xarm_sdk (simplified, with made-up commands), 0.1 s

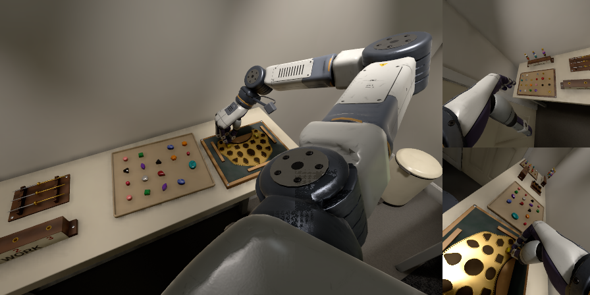R 345 -537 52, 0 0 -100, 61 80 0, 0, tips 15 41 124, 16 53 125, 7 44 74, -10 40 66, -21 39 59. L 568 261 378, 0 0 -100, -100 0 0, 96, tips 15 12 123, 21 -106 124, 4 -106 125, -13 -107 122, -28 -104 102. Head -59 46. Camera 91 -69 566, 36 -60 -72, -86 -51 0
right.set_servo_cartesian([345.4, -537.4, 51.6, 179.9, 0.0, 142.7])
right.set_gripper_position(0)
right.move_thumb(15.2, 41.2, 124.1)
right.move_index(16.4, 53.0, 125.2)
right.move_middle(6.6, 43.6, 74.1)
right.move_ring(-10.0, 40.3, 65.6)
right.move_little(-21.3, 39.0, 59.1)
left.set_servo_cartesian([568.2, 261.4, 377.9, 180.0, 0.0, -90.0])
left.set_gripper_position(850)
left.move_thumb(15.1, 12.0, 123.1)
left.move_index(21.1, -105.7, 124.2)
left.move_middle(4.0, -106.2, 125.3)
left.move_ring(-12.5, -106.9, 121.5)
left.move_little(-28.1, -104.4, 102.2)
head.move(-59.0, 46.0)

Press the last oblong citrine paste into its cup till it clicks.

right.set_servo_cartesian([345.4, -537.5, 38.6, 179.9, 0.0, 142.7])
right.move_thumb(15.2, 45.2, 123.1)
right.move_index(16.4, 48.0, 124.2)
right.move_middle(6.6, 43.6, 71.2)
right.move_ring(-10.0, 40.3, 62.7)
right.move_little(-20.2, 39.0, 56.3)
left.set_servo_cartesian([568.3, 261.3, 377.9, 180.0, 0.0, -90.0])
head.move(-58.9, 46.0)
